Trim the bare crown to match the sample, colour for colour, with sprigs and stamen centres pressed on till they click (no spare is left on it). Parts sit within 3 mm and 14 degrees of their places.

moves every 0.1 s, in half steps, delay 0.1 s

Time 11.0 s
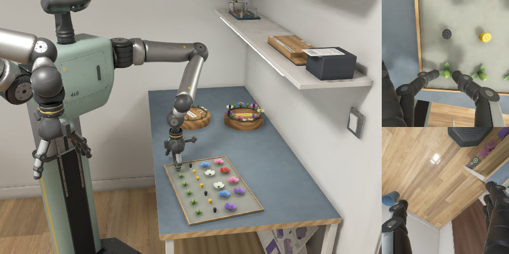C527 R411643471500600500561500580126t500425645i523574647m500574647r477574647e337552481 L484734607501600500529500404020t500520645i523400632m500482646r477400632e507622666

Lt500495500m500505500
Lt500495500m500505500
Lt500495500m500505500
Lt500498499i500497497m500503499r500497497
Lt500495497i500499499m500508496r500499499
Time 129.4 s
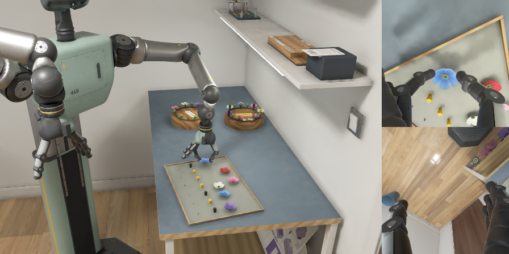C527 R411643471500600500561500580126t500425645i523574647m500574647r477574647e338551480 L516730618499600500597500478035t500528645i523400632m500475647r477404635e498626681

L467476591500480500500
L462482604500480500500
L460484603500480500500
L460486601499480502500
L462486604499480502500e426452561
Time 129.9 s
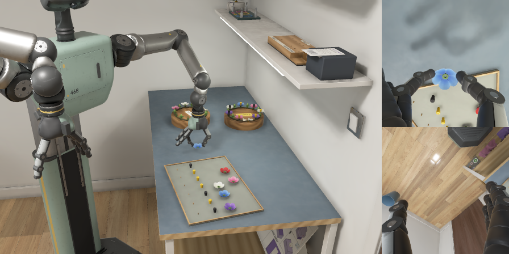C527 R411643471500600500561500580126t500425645i523574647m500574647r477574647e337551480 L508724644500600499600500497035t500528645i523400632m500475647r477404635e485614700

L462486602500480500500e419454555
L463484600500480500500
L462484604500478500500
L460486601500480500500
L462486602500480500500
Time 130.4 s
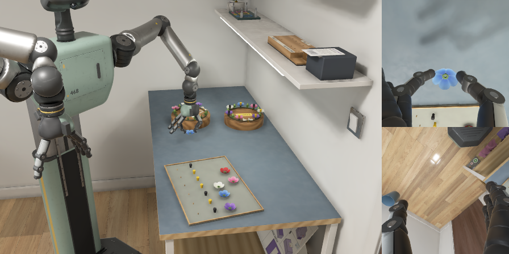C527 R411643471500600500561500580126t500425645i523574647m500574647r477574647e338551480 L498721672499600499599501517035t500528645i523400632m500475647r477404635e463601714

L462484602500480500500
L463486600500480500500e428466514
L463486600500480500500
L462484602500478500500
L460484603500478500500
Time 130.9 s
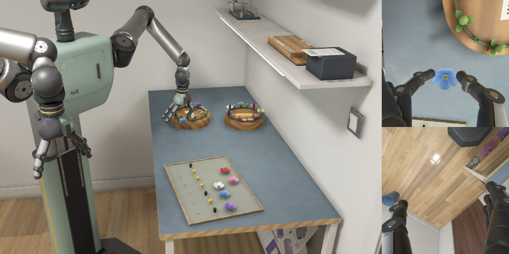C527 R411643471500600500561500580126t500425645i523574647m500574647r477574647e338551480 L489717701499600499594501535035t500528645i523400632m500475647r477404635e444590718

L462486602501480498500e452482502
L463488598502480499500e458490501
L468496580502482501500
L476504560500488500500
L488512530500494500500
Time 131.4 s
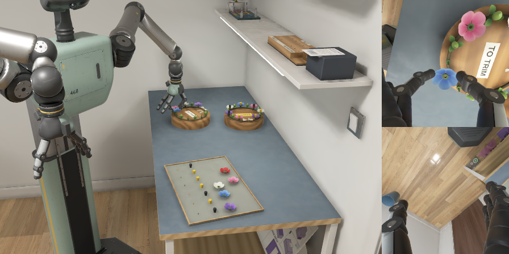C527 R411643471500600500561500580126t500425645i523574647m500574647r477574647e338551480 L480715726500600499586501552035t500528645i523400632m500475647r477404635e432585719

L495514509
L498508499
L498502499
hold
hold
L498502499
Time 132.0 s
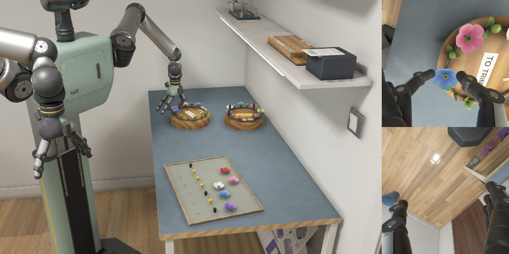C527 R411643471500600500561500580126t500425645i523574647m500574647r477574647e338551480 L480718729499600499585501553035t500528645i523400632m500475647r477404635e433587719

L499506498
L499508498
L498506499
L498504501
hold
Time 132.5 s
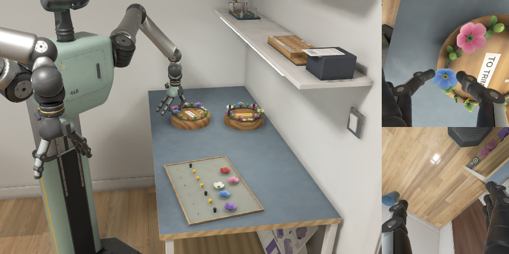C527 R411643471500600500561500580126t500425645i523574647m500574647r477574647e338551480 L480719729499600499585501553035t500528645i523400632m500475647r477404635e434588719

L496498499
hold
hold
L498498499t500499500i500501501
L498502499
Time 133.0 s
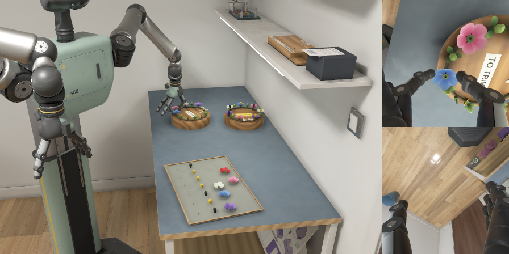C527 R411643471500600500561500580126t500425645i523574647m500574647r477574647e338551480 L480720729500600499585501553035t500528645i523400632m500475647r477404635e434588719

L498510499
L498510499
hold
hold
hold
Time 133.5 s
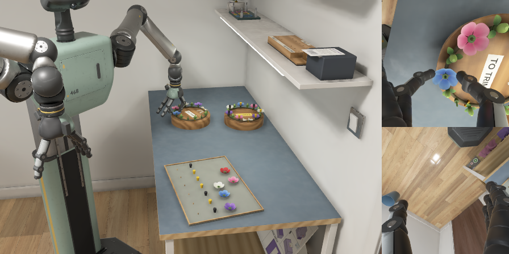C527 R411643471500600500561500580126t500425645i523574647m500574647r477574647e338551480 L480721729500600499585501553035t500528645i523401632m500475647r477404635e435589719

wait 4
L496500499t500499500m500501500r500498498
Lt500499500m500501500r500499500
Lt500501500m500499500
L498496499
L498482499t500502500m500498500r500500501
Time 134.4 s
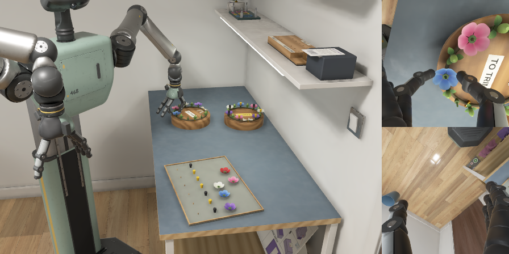C527 R411643471500600500561500580126t500425645i523574647m500574647r477574647e338551480 L480722729500600499585501553036t500528645i523401632m500475647r477405635e435589719

L499468498t500503500i500499499m500496500r500498499
L502464484t500504500i500498498m500495500r500496497e480482497
L510468463500502500500i500497498r500495496
L520482435500504500500i500497498r500495496
L529498408500506500500
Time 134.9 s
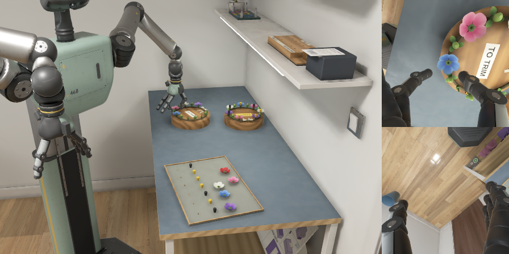C527 R411643471500600500561500580126t500425645i523574647m500574647r477574647e338551480 L481714723500600499585501552044t500532645i523398630m500470647r477400632e432585719

L534506397500506500500r500498498
L533506399500504500500e539524502
L534508397500504500500
L534508397498506499500
L531508401498506499500
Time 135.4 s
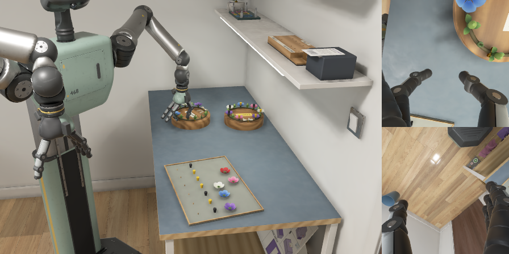C527 R411643471500600500561500580126t500425645i523574647m500574647r477574647e338551480 L490716695500600499588501548045t500533645i523398630m500469647r477398629e442589718

L531506401500504500500
L531506399500504500500e570544486
L534508397500506500500e578550478
L533508399e580546472
L531508399500504500500e580548465
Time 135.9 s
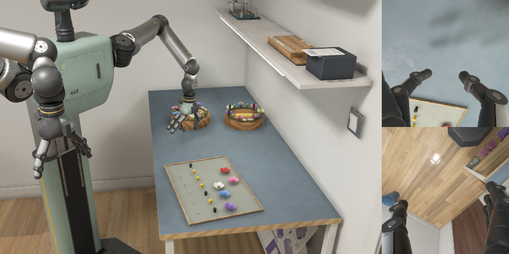C527 R411643471500600500561500580126t500425645i523574647m500574647r477574647e338551480 L499718666499600499590501544045t500533645i523398630m500469647r477398629e461600714

L533506399500506500500
L534506397500506500500
L531508399501504498500
L531508399501504498500
L533506399500506500500
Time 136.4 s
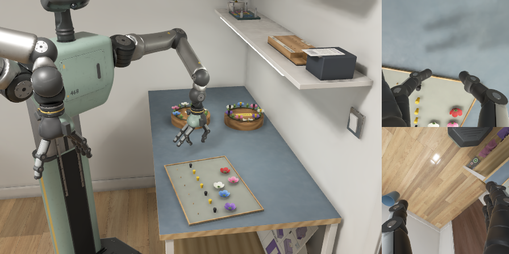C527 R411643471500600500561500580126t500425645i523574647m500574647r477574647e338551480 L508721638500600499592501540045t500533645i523398630m500469647r477398629e483613701

L533506399500506500500
L531508399500504500500
L531506401500504500500e555532411
L533506399501506498500e550526408
L534508397501506498500e545524402
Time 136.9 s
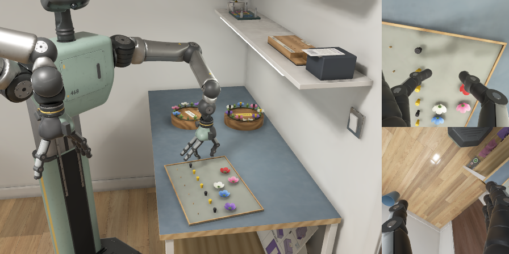C527 R411643471500600500561500580126t500425645i523574647m500574647r477574647e338551480 L517723609499600499594501535045t500533645i523398630m500469647r477398629e500625679

L531508399500504500500e540514399
L531506401498504499500e534504397
L531506407499506498500e524506403
L526508418e516512411
L517516444500504500500e507514436
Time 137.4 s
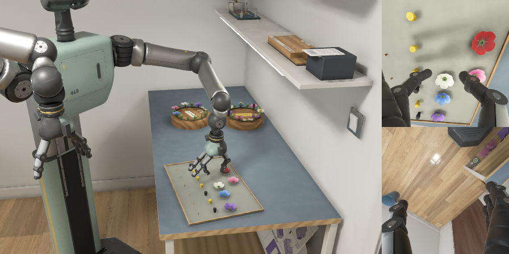C527 R411643471500600500561500580126t500425645i523574647m500574647r477574647e337551480 L526725582499600499595501531045t500533645i523398630m500469647r477398629e510628651

L509520467e503510457
L503512488
L501502498
hold
hold
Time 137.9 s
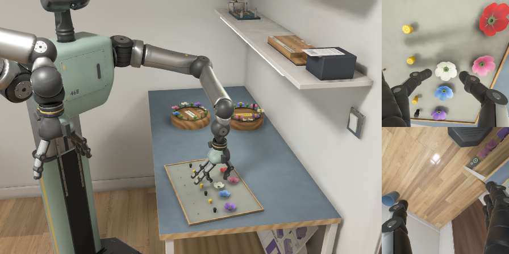C527 R411643471500600500561500580126t500425645i523574647m500574647r477574647e337551480 L528729575499600499596501529045t500533645i523398630m500469647r477398629e511630641

hold
hold
L499498502
hold
hold
L499518502500498500500
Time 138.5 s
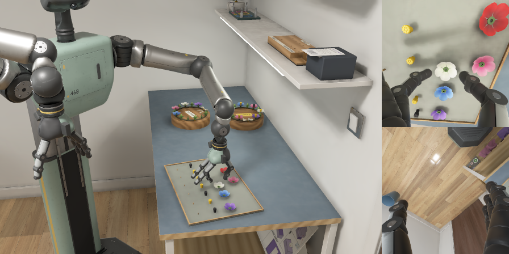C527 R411643471500600500561500580126t500425645i523574647m500574647r477574647e337551480 L528729575499600499596501529045t500533645i523398630m500469647r477398629e511630641

L499536502500496500500
L499530504
L499516502
hold
hold
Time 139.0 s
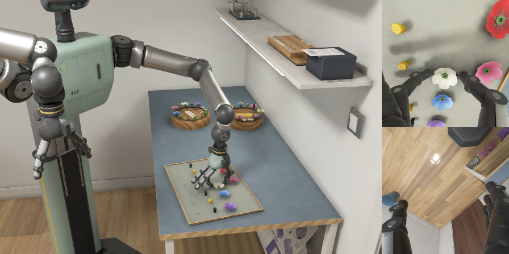C527 R411643471500600500561500580126t500425645i523574647m500574647r477574647e337551480 L529735575499600499595501531045t500533645i523398630m500469647r477398629e510633640

hold
Lt500497500m500504500
Lt500493500m500506500
Lt500490500
Lt500495500m500506500
Lm500502500
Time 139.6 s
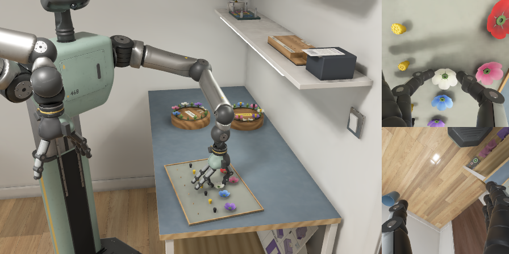C527 R411643471500600500561500580126t500425645i523574647m500574647r477574647e337551480 L529735575499600499595501531035t500526645i523398630m500474647r477398629e510633640

Li500501501m500503499r500501501
Li500502501r500502502
Lr500503502
Li500502501r500502502
hold
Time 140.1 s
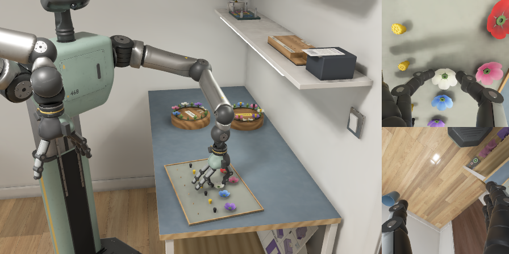C527 R411643471500600500561500580126t500425645i523574647m500574647r477574647e337551480 L529735575499600499595501531034t500527645i523400631m500474647r477400631e510633640

hold
L498488501
L497474503
L496466515501498498500
L491464533501496498500
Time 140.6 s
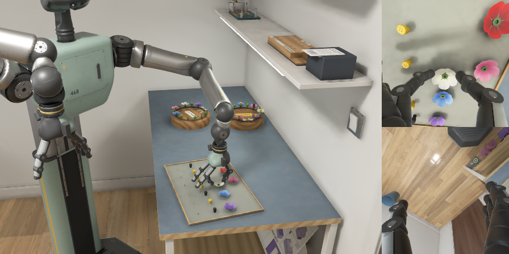C527 R411643471500600500561500580126t500425645i523574647m500574647r477574647e337551480 L528732576499600499595501531034t500527645i523401631m500474647r477400632e510632641

L483470562500496500500
L477478587499496502500
L473486600499494502500
L473488602500494500500
L474488599500496500500
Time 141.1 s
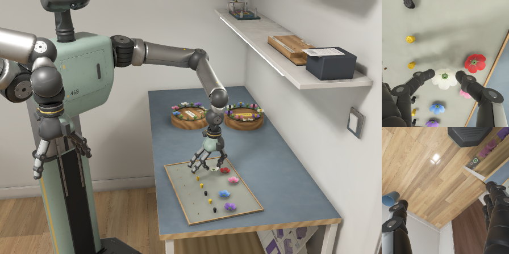C527 R411643471500600500561500580126t500425645i523574647m500574647r477574647e337551480 L524726597499600499593501536034t500527645i523401631m500474647r477400632e508627661

L474490599500496500500
L474490599500496500500
L473488600499494502500
L473488600
L474488599500496500500
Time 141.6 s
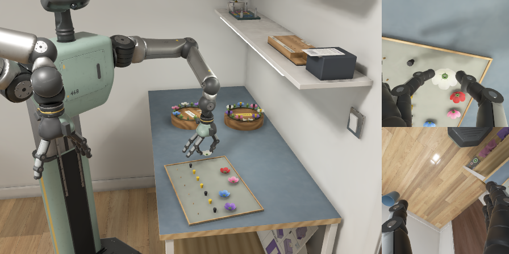C527 R411643471500600500561500580126t500425645i523574647m500574647r477574647e337551480 L517723624499600499592501540034t500527645i523401631m500474647r477400632e496621686

L473488600500494500500
L473488600500494500500
L473488600
L474488599500496500500
L472488598500494500500e430468545
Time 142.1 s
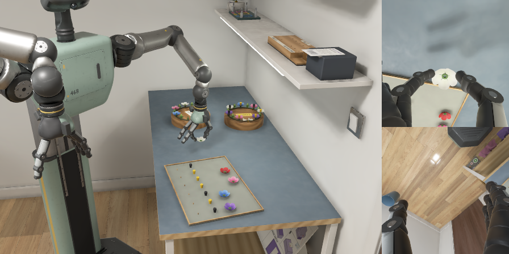C527 R411643471500600500561500580126t500425645i523574647m500574647r477574647e338551480 L511720652500600499590501543034t500527645i523401631m500474647r477400632e479611705

L473488600500494500500
L474490597500496500500
L471490600502496501500
L472488598500494500500
L473488600500494500500e437474518
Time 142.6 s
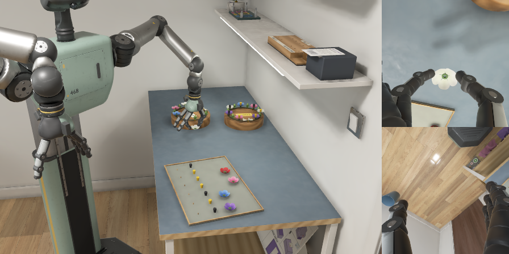C527 R411643471500600500561500580126t500425645i523574647m500574647r477574647e338551480 L505717680500600499588501548034t500527645i523401631m500474647r477400632e460601715

L473488600500496500500e443478514
L474488597500496500500e450478509
L474488599500494500500e455478507
L475488595e462480504
L477498577501496498500
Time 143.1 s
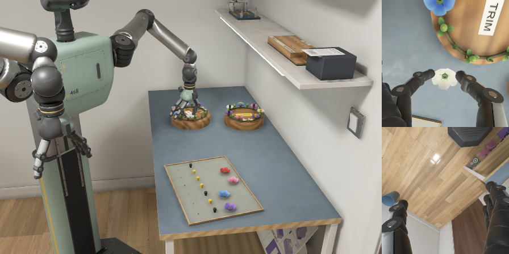C527 R411643471500600500561500580126t500425645i523574647m500574647r477574647e338551480 L498715708499600499585501552034t500527645i523401631m500474647r477400632e444594719

L483508557
L490512530502498501500
L495514509
hold
hold
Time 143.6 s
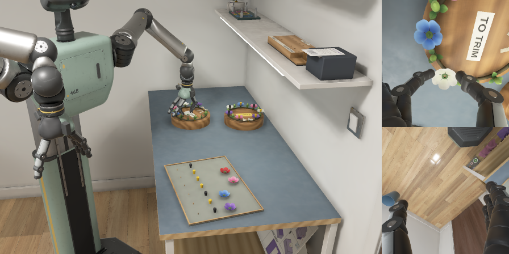C527 R411643471500600500561500580126t500425645i523574647m500574647r477574647e338551480 L496718718500600499584501554034t500527645i523401631m500474647r477400632e442593719

hold
L496498499
hold
hold
hold
L499498498
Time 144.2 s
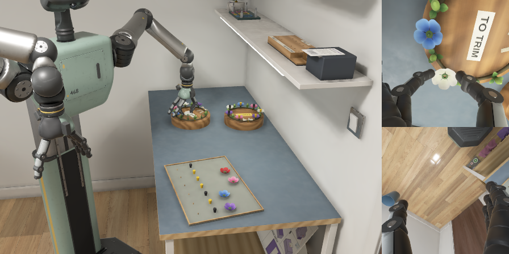C527 R411643471500600500561500580126t500425645i523574647m500574647r477574647e338551480 L496718718500600500584501554034t500527645i523401631m500474647r477400632e442593719

hold
L496498499
hold
hold
L498502499
L496506499
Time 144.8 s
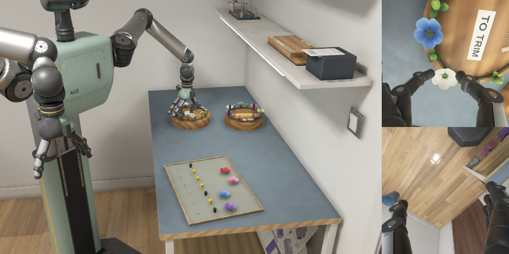C527 R411643471500600500561500580126t500425645i523574647m500574647r477574647e338551480 L496718718500600500584501554034t500527645i523401631m500474647r477400632e442593719

L496506501
L498506501
L498504499
hold
hold
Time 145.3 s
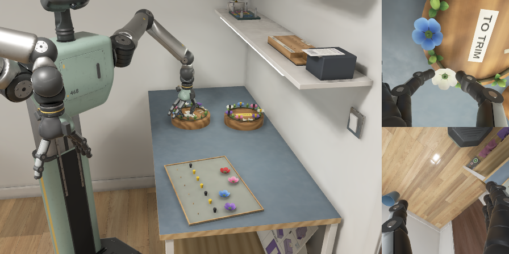C527 R411643471500600500561500580126t500425645i523574647m500574647r477574647e338551480 L496720718500600500584501554034t500527645i523401631m500474647r477400632e443594719

L498504499
L498510499
L498508499
hold
hold
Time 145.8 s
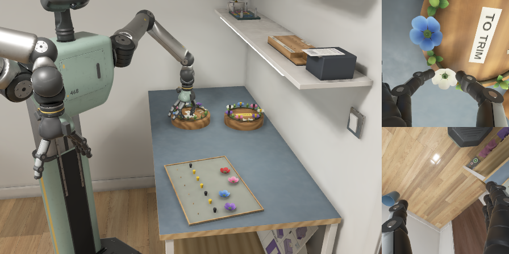C527 R411643471500600500561500580126t500425645i523574647m500574647r477574647e338551480 L496722718500600499584501554034t500527645i523401631m500474647r477400632e444595719

hold
hold
hold
L496498501
hold
hold
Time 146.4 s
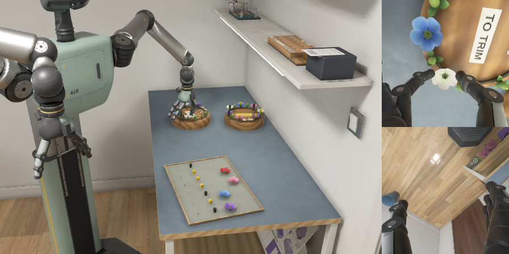C527 R411643471500600500561500580126t500425645i523574647m500574647r477574647e338551480 L496721718500600500584501554034t500527645i523401631m500475647r477400632e444595719

hold
Lt500499500m500501500
L498500499t500499500m500500501
Lt500501500m500499500
L498496499
L496482499t500502500m500499499
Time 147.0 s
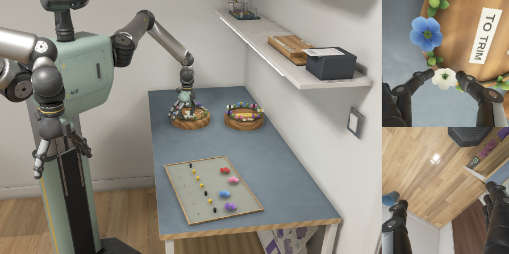C527 R411643471500600500561500580126t500425645i523574647m500574647r477574647e338551480 L496722718500600500584501554035t500527645i523401631m500474648r477400632e444595719

L497468497t500502500m500498500
L500462484500502500500t500505500i500499500m500495500r500499499e485490500
L508466463498506499500i500498499
L516480434498508499500i500498499r500498498
L520496408500508500500i500499499
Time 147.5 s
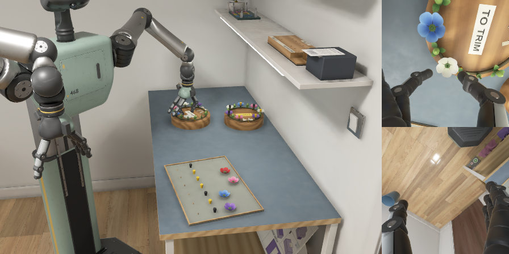C527 R411643471500600500561500580126t500425645i523574647m500574647r477574647e338551480 L497714714500600499586501552043t500531645i523399630m500470647r477400632e441592719

L525504399500508500500r500496497
L526506397500508500500e547528494
L523506399500508500500i500499499
L524506397500508500500r500499499
L523506399500508500500
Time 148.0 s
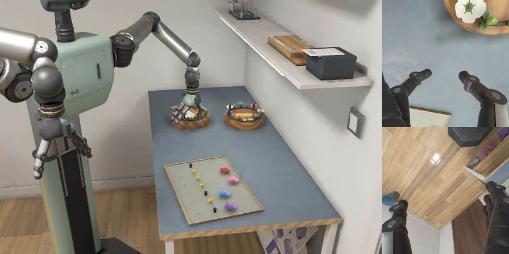C527 R411643471500600500561500580126t500425645i523574647m500574647r477574647e338551480 L503715686500600499589501545046t500532645i523398630m500469647r477398629e453598717

L524506397500508500500
L524506397500508500500
L525506399500508500500
L524506397500508500500
L524506397500508500500
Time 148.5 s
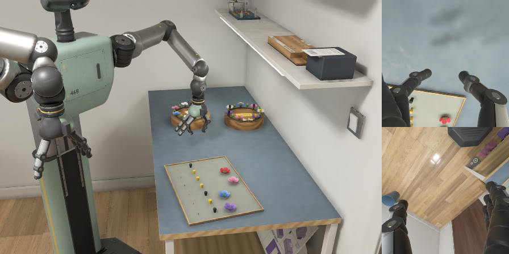C527 R411643471500600500561500580126t500425645i523574647m500574647r477574647e338551480 L510717658499600499593501538046t500532645i523397629m500469647r477397629e472607709

L524506397500510500500
L525506399501508498500
L524506397499508498500
L524506397498508499500e565530420
L525506399500508500500
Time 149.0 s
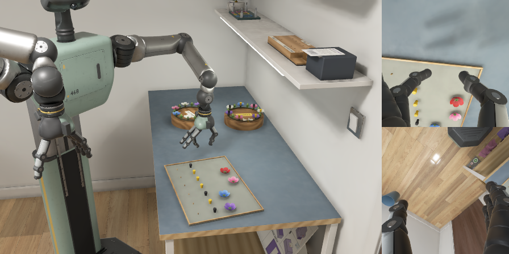C527 R411643471500600500561500580126t500425645i523574647m500574647r477574647e338551480 L516719629500600499595501531046t500532645i523397629m500469647r477397629e492618692

L526504397501508498500
L524506397500508500500
L524504397500508500500
L523506399501510498500e540508399
L523506400501508498500e534500397
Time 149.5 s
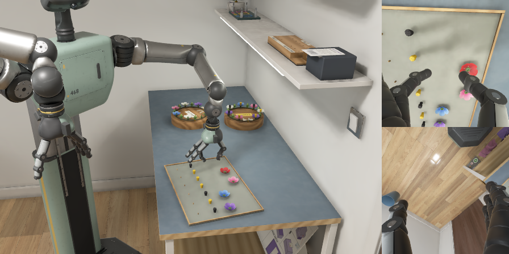C527 R411643471500600500561500580126t500425645i523574647m500574647r477574647e337551480 L523721600499600499597501523046t500532645i523397629m500469647r477398629e506626667

L525504399498508499500e526504395
L525506399498508499500
L524506397501508498500
L524506397501508498500
L525506399498508499500
